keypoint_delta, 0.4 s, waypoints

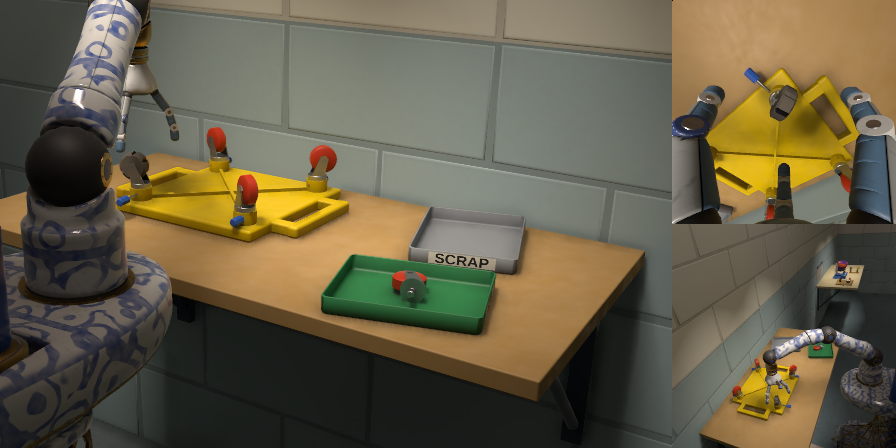R -392 441 1781, -1 100 0, 18 0 98, 140, tips 0 -80 147, 67 39 148, -67 38 148. Base. Camera 595, 1 33 94, 100 -3 0

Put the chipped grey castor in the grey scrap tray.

R496516500499501509502501492t500511499i497498499m504497499 B500500500
